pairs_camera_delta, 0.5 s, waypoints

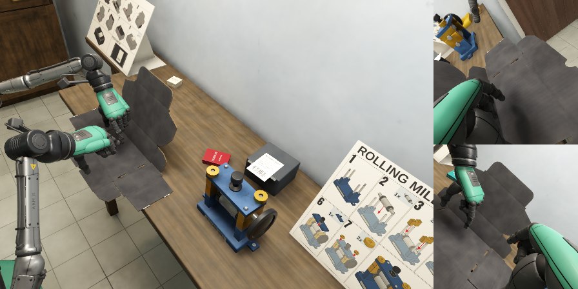R -295 29 812, 8 55 83, 59 -70 40, 60, tips 15 -4 124, 15 99 126, 6 44 74, -10 41 67, -21 39 60. L -331 -41 1019, -8 71 70, -65 -57 50, 56, tips 15 1 125, 15 -95 125, 6 -44 74, -10 -41 66, -21 -39 59. Base. Camera 1559, 7 -72 -69

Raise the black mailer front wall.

R: position x=-52 y=+45 z=+61 rotation rx=+7.5 ry=+3.7 rz=+5.8 grip=-21 thumb thumb_x=+0 thumb_y=+15 thumb_z=-11 index index_x=+0 index_y=-15 index_z=-10 middle middle_x=+0 middle_y=+0 middle_z=+0 ring ring_x=+0 ring_y=+0 ring_z=+0 little little_x=+0 little_y=+0 little_z=+1 | L: position x=-3 y=+21 z=+21 thumb thumb_x=+0 thumb_y=+0 thumb_z=+0 index index_x=+0 index_y=+0 index_z=+0 middle middle_x=+0 middle_y=+0 middle_z=+0 ring ring_x=+0 ring_y=+0 ring_z=+0 little little_x=+0 little_y=+0 little_z=+0 | base forward=+0 left=+0 turn_left=+0.0
